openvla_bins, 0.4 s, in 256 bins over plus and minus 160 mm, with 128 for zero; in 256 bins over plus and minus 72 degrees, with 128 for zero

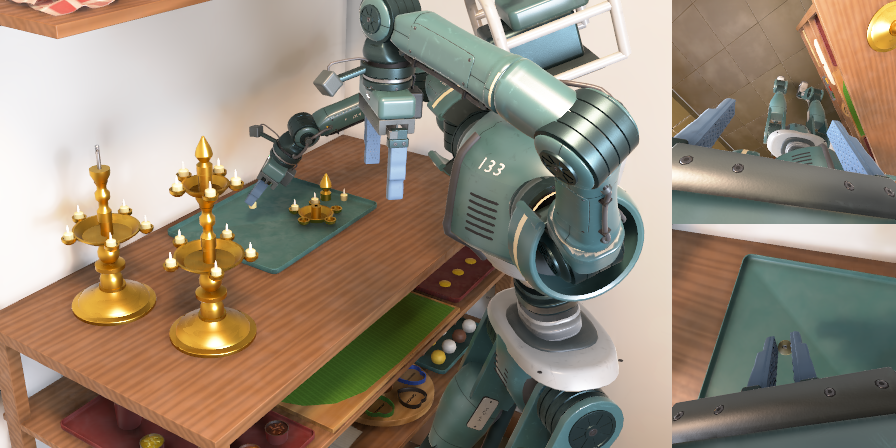R -191 -61 1967, -58 69 43, 13 -44 89, 17. L 63 -70 1153, -2 89 45, -20 -44 87, 110. Base. Camera 921, 2 -89 -45

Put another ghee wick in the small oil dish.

191 135 147 127 154 141 35 128 128 128 128 128 128 255 128 128 128
